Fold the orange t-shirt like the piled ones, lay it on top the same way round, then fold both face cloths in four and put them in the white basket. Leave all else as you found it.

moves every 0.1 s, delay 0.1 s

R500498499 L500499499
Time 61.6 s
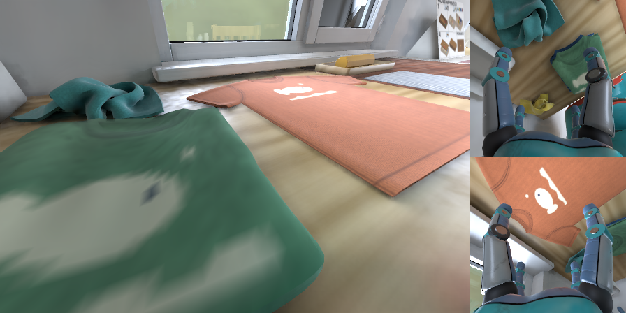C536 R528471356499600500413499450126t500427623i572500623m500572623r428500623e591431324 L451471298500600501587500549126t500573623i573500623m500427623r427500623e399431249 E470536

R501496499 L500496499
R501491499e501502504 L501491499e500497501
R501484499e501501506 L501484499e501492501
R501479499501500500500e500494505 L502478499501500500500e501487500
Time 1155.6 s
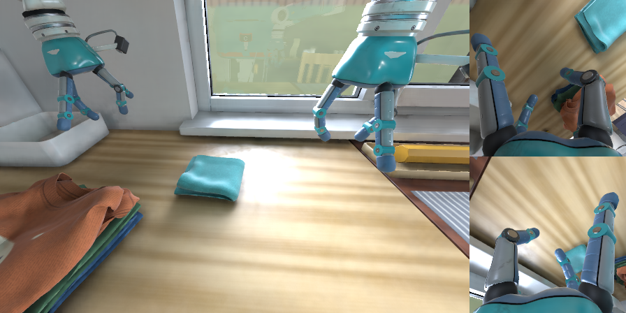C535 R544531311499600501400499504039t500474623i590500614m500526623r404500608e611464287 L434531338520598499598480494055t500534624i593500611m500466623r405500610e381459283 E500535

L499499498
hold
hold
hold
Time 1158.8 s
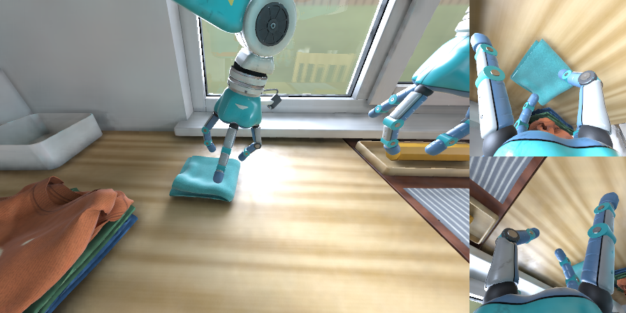C535 R564531301499600501400499504039t500474623i590500614m500526623r404500608e628461271 L498549324476597504596524484049t500531623i593500611m500469623r405500610e448468299 E500535

R501498497 L502516499
L501512499
R500499498 L500506499
R501499499
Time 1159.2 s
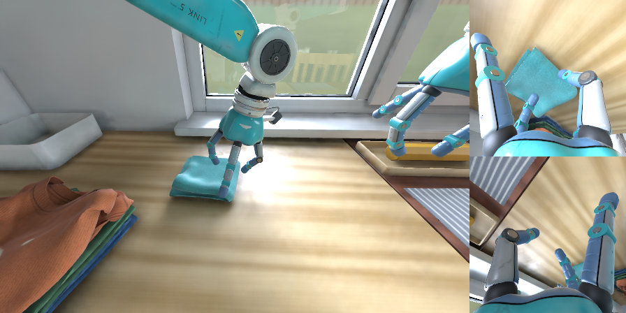C535 R565531300499600501400499504039t500474623i590500614m500526623r404500608e629461270 L499557324476597503596525484049t500531623i593500611m500469623r405500610e451474298 E500535

hold
hold
L500500500
L501502500
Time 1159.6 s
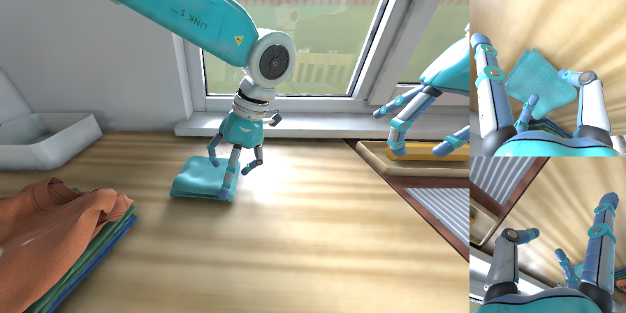C535 R565531300499600501400499504039t500474623i590500614m500526623r404500608e629461270 L499557324476597504596524484049t500531623i593500611m500469623r405500610e451474298 E500535

L501504499
L501504499
L501505500
L500505500
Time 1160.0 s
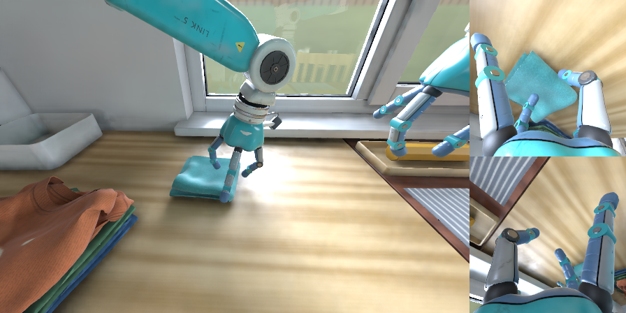C535 R565531300499600501400499504039t500474623i590500614m500526623r404500608e629461270 L499559324476597503596524485049t500531623i593500611m500469623r405500610e452476298 E500535

L500504499
L500502499501500499500
L500501499
hold
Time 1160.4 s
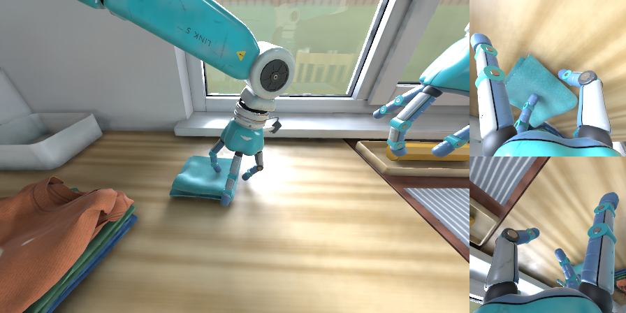C535 R565531300499600501400499504039t500474623i590500614m500526623r404500608e629461270 L499561324476597504596524485049t500531623i593500611m500469623r405500610e452477297 E500535

hold
hold
L501500500
L501503500499500501500
L500504499
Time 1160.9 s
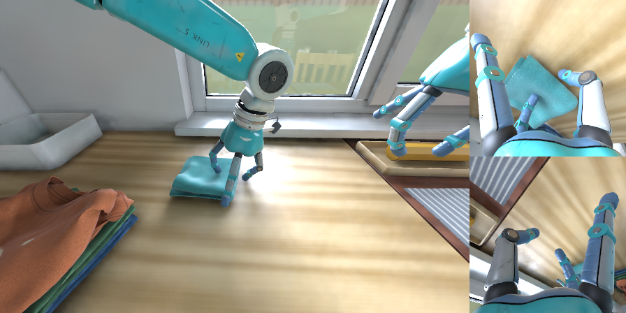C535 R565531300499600501400499504039t500474623i590500614m500526623r404500608e629461270 L499562324477597504596524485049t500531623i593500611m500469623r405500610e452478297 E500535

L499503499
hold
Lt500502501
L499502499
Lt500503501
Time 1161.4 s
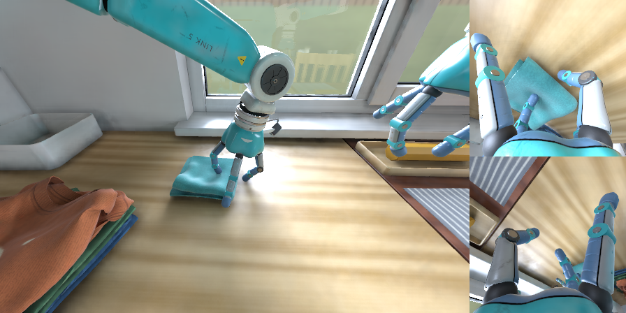C535 R565531300499600501400499504039t500474623i590500614m500526623r404500608e629461270 L500563324477597503596524484048t500529623i593500611m500468623r405500610e453479297 E500535

hold
L499501499m500501500
L498501499t500499500m500504499r499500499
L498502499501500502500t500493498i501500499m500511497r501500500
L497502499501500503500t500488496i499500501m500518493r503500502
L497501499500500503500t500483493i496500503m500526488r504500504
L498499499500500503500t500486494i495500504m500521490r505500504
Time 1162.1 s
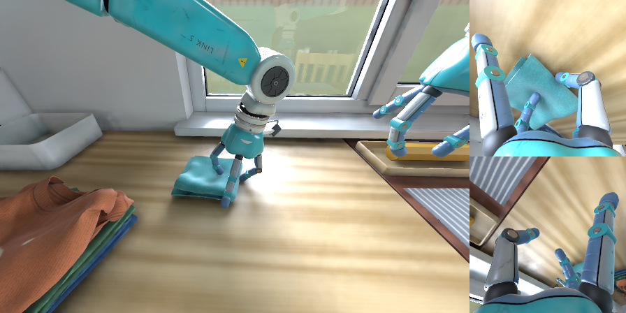C535 R565531300499600501400499504039t500474623i590500614m500526623r404500608e629461270 L499563324474597504595526485034t500523621i593500612m500477621r408500612e453479297 E500535

L498499499501500503500t500489496i495500504m500516493r504500503
L498500500501500503500t500492497i495500504m500511496r504500503
L498501500500500503500t500494499m500507499
L498501500500500503500t500493498m500507498
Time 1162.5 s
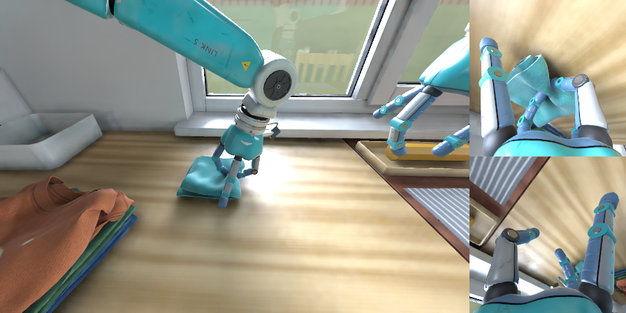C535 R565531300499600501400499504039t500474623i590500614m500526623r404500608e629461270 L498563324470595505594530485011t500514618i587500616m500490616r413500616e455479296 E500535

L498500500501500503500t500494499m500505500r501500501
L497501500501500504500t500495500m500503501
L497502500501500504500t500497500m500501502
L497502499501500505500t500498500i501500500m500500501r499500499
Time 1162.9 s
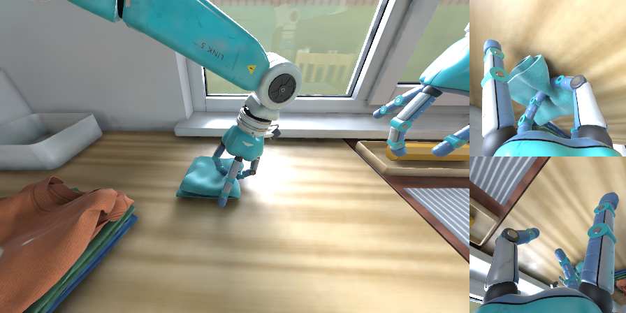C535 R565531300499600501400499504039t500474623i590500614m500526623r404500608e629461270 L497564324466594505593535485011t500514621i585500617m500490618r415500618e457480295 E500535

L496502500501500505500t500501501i505500496m500498502r495500496
L496501500500500505500t500499501i510500492m500499501r489500492
L496501500500500505500t500494498i508500494m500508497r494500496
L497502500501500504500t500488494i504500497m500517490r501500501
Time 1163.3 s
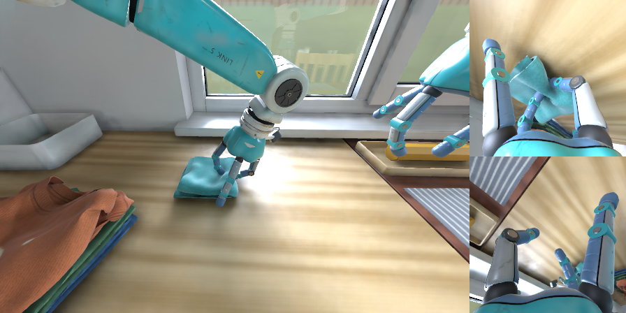C535 R565531300499600501400499504039t500474623i590500614m500526623r404500608e629461270 L497563325460591506590541485014t500513621i587500616m500486621r411500614e460481294 E500535

Lt500485491i498500501m500523486r505500504
Li495500503
Li495500504r504500502
L499501499i494500504r503500502
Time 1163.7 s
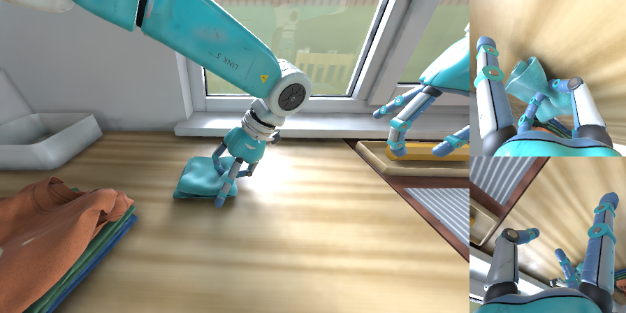C535 R565531300499600501400499504039t500474623i590500614m500526623r404500608e629461270 L496564325456590507589544486008t500510620i588500615m500489619r412500615e462481293 E500535

Lr503500502
Lr505500503
Li497500502r504500502
L499502499i497500502
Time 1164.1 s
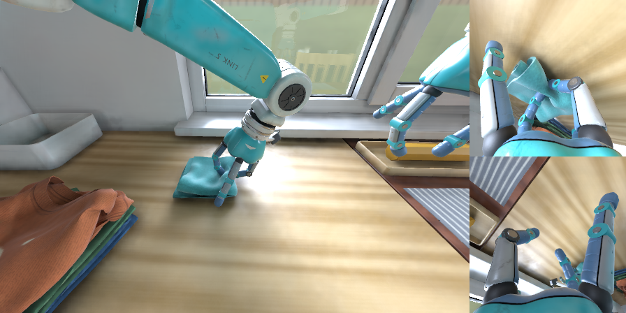C535 R565531300499600501400499504039t500474623i590500614m500526623r404500608e629461270 L496564325456590507589544486008t500510620i583500618m500489619r416500618e462481293 E500535

Lr503500501
L499501499i499500500r504500502
Lr504500502
Lr504500502
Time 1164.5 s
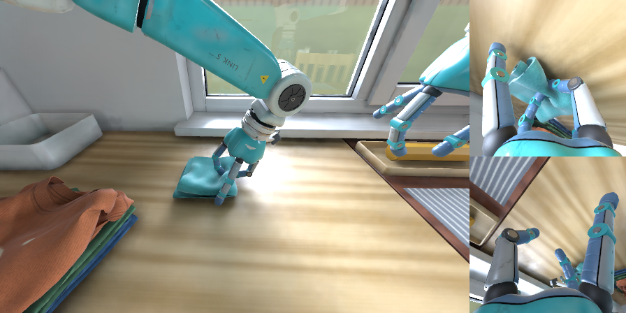C535 R565531300499600501400499504039t500474623i590500614m500526623r404500608e629461270 L496564325456590507589544486008t500510620i580500620m500489619r421500620e462482293 E500535

Li497500501
L499502499
Li496500502
hold
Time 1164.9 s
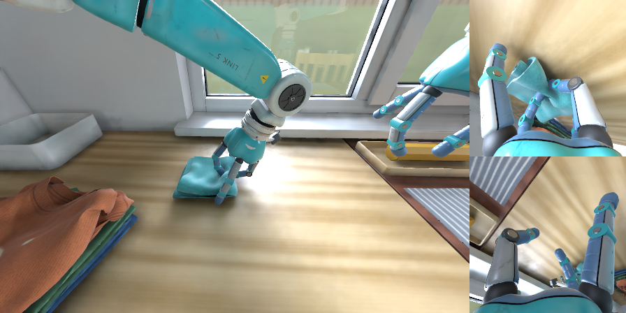C535 R565531300499600501400499504039t500474623i590500614m500526623r404500608e629461270 L496564325456590507589544486008t500510620i578500621m500489619r424500622e462482293 E500535

hold
L499497499
L498494499
L498490500
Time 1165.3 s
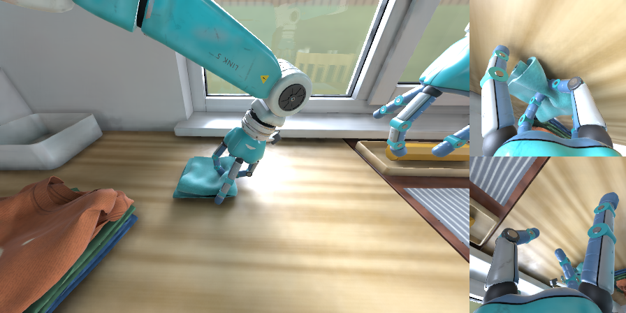C535 R565531300499600501400499504039t500474623i590500614m500526623r404500608e629461270 L496563325456590507589544486008t500510620i576500622m500489619r424500622e462481293 E500535

L498485500
L497481500t500486491m500520487
L495480500
L494480501499501498500
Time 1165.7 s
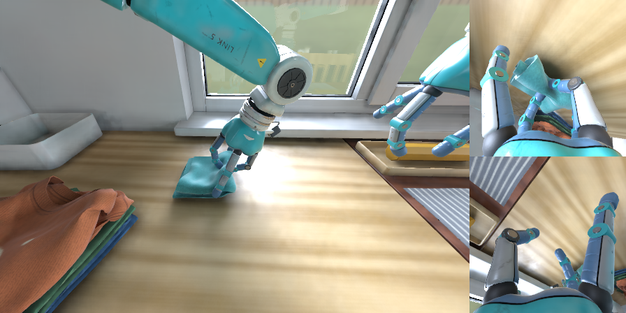C535 R565531300499600501400499504039t500474623i590500614m500526623r404500608e629461270 L495558325457590507589544486008t500510620i576500622m500489619r424500622e459477295 E500535

L494480501499501496500
L493481501499500495500
L491481502499500495500
L490482502499500495500
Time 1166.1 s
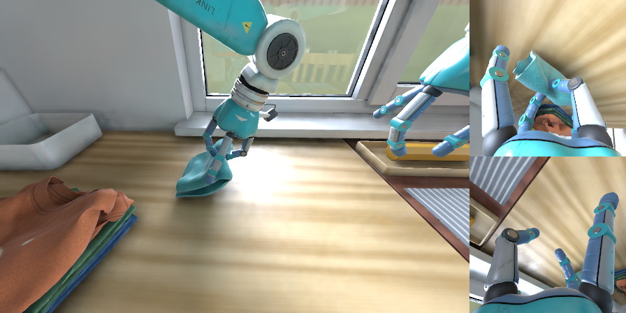C535 R565531300499600501400499504039t500474623i590500614m500526623r404500608e629461270 L492550325461592506591539485008t500510620i576500622m500490619r424500622e453470298 E500535

L489482502499500495500
L487483503499500495500
L486483504499500495500
L485483504499499494500
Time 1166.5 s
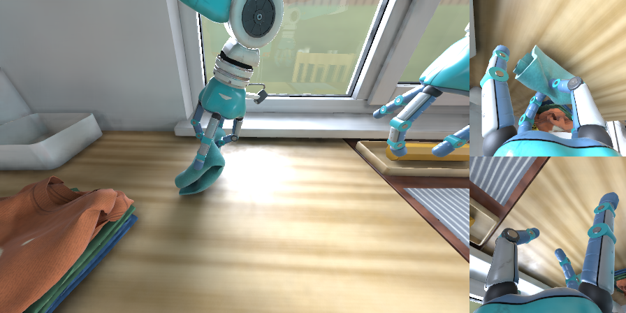C535 R565531300499600501400499504039t500474623i590500614m500526623r404500608e629461270 L488543327468595505593532484008t500511621i576500622m500490619r424500622e443463300 E500535

L484484504499499495500
L485487503499500495500
L487489503499500496500
L489491502499500497500
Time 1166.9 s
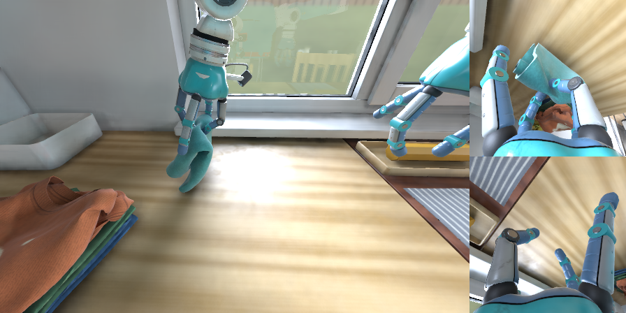C535 R565531300499600501400499504039t500474623i590500614m500526623r404500608e629461270 L481537329476597504596524484007t500511621i576500622m500491619r424500622e432459300 E500535

L492493501499500498500
L496496500
hold
hold
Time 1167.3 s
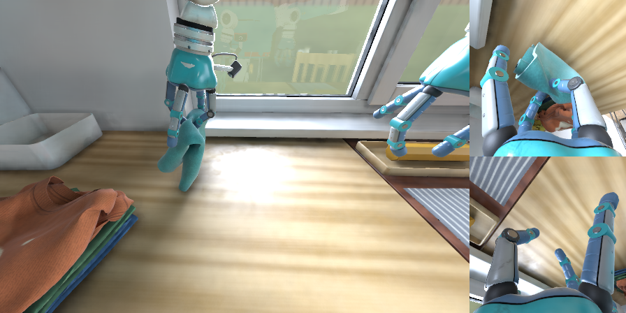C535 R565531300499600501400499504039t500474623i590500614m500526623r404500608e629461270 L478534330479598503596521484007t500511621i576500622m500491619r424500622e427457300 E500535

hold
hold
hold
hold
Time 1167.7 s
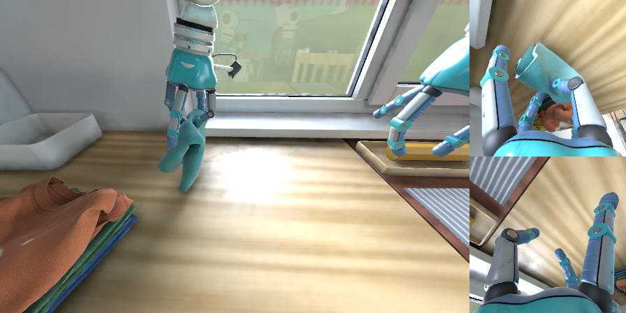C535 R565531300499600501400499504039t500474623i590500614m500526623r404500608e629461270 L478534330479598503596521484007t500511621i576500622m500491619r424500622e427457300 E500535

hold
hold
hold
L496493501
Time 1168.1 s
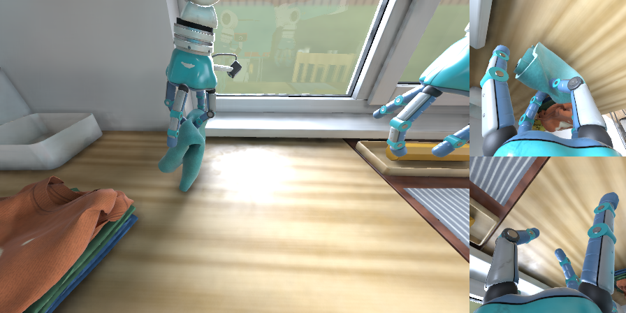C535 R565531300499600501400499504039t500474623i590500614m500526623r404500608e629461270 L478534330479598503596521484007t500511621i576500622m500491619r424500622e427457300 E500535

L492487503
L489481505501499499500
L486478506
L482475508500499500500
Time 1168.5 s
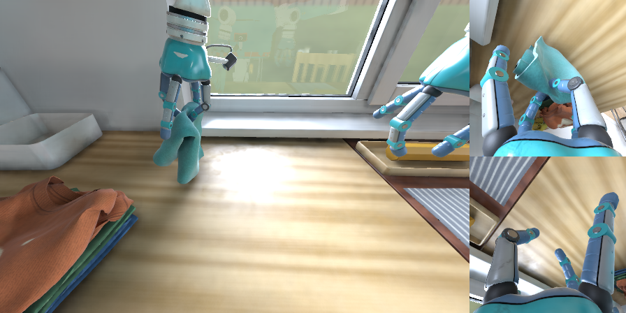C535 R565531300499600501400499504039t500474623i590500614m500526623r404500608e629461270 L475530331480598503597521485007t500511621i576500622m500491619r424500622e424455300 E500535

L478473509500499500500
L476476509500498500500
L475481509500498500500
L473486509501499501500
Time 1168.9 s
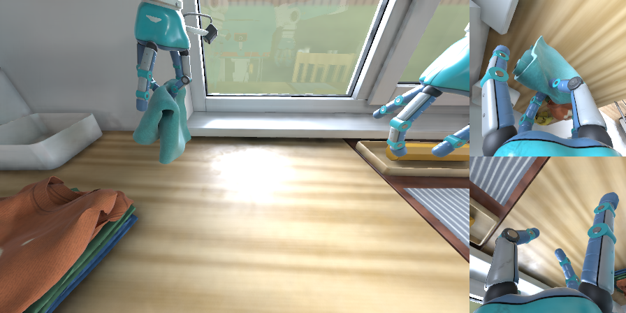C535 R565531300499600501400499504039t500474623i590500614m500526623r404500608e629461270 L466520335480598503597520487007t500511621i576500622m500491619r424500622e417449297 E500535

L472489509
L470491508501500501500
L468492508
L467493509501500501500
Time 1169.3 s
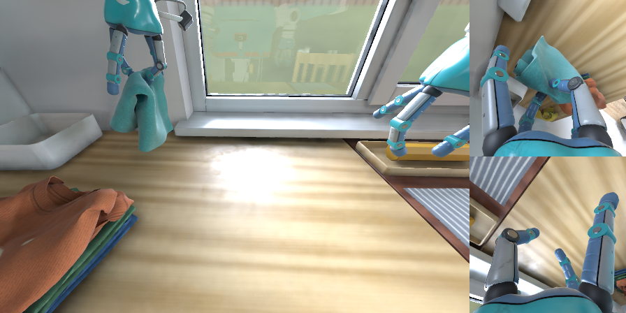C535 R565531300499600501400499504039t500474623i590500614m500526623r404500608e629461270 L454515340479598504597521488007t500511621i576500622m500491619r424500622e409447295 E500535

L466493509
L466493509501500501500
L465494508e483496491
L464494508502500501500
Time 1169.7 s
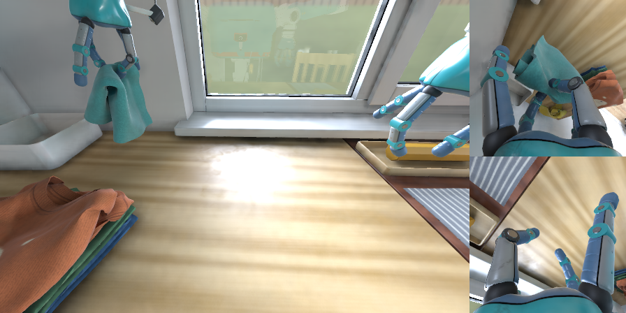C535 R565531300499600501400499504039t500474623i590500614m500526623r404500608e629461270 L439513344478597505597523488007t500511621i576500622m500491619r424500622e400447292 E500535

L464494508
L464496508
L463496508501500501500
L465497507
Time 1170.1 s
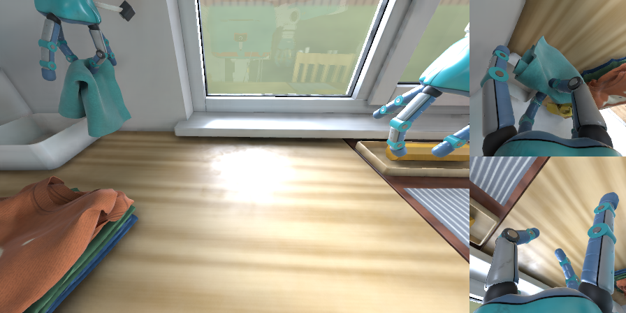C535 R565531300499600501400499504039t500474623i590500614m500526623r404500608e629461270 L424511348477597507597523488007t500511621i576500622m500491619r424500622e393446288 E500535

L465498506501500501500
L464498506502500501500
L465498507502500501500
L464499507501500502500
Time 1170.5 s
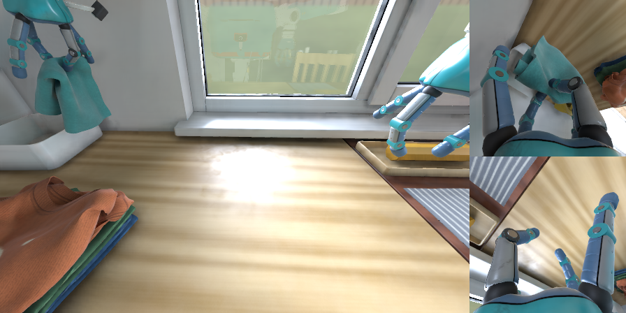C535 R565531300499600501400499504039t500474623i590500614m500526623r404500608e629461270 L408511352476597509596525489007t500511621i576500622m500491619r424500622e387447284 E500535

L464499506501500502500
L463498506501499502500
L463498506501499502500
L464499505501500502500
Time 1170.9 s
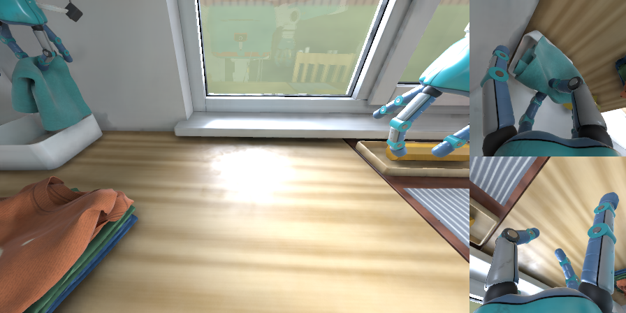C535 R565531300499600501400499504039t500474623i590500614m500526623r404500608e629461270 L392511355474596510596527490007t500511621i576500622m500491619r424500622e383449282 E500535

L464500505502500502500
L465500504
L467500503501500502500
L469499503501500502500e499502499
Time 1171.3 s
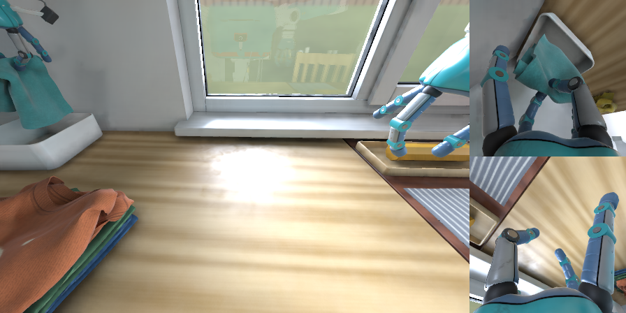C535 R565531300499600501400499504039t500474623i590500614m500526623r404500608e629461270 L377511358472595511595529490007t500511621i576500622m500491619r424500622e381452281 E500535

L471502503501500502500
L473508502501500502500
L475517501501500502500
L479521501501500502500
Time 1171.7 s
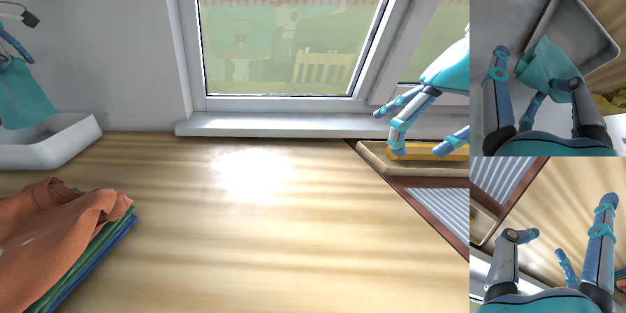C535 R565531300499600501400499504039t500474623i590500614m500526623r404500608e629461270 L364513360469594512594532491007t500511621i576500622m500491619r424500622e380454281 E500535

L484521500500500502500
L488518499
L491513499501500501500
L496506500
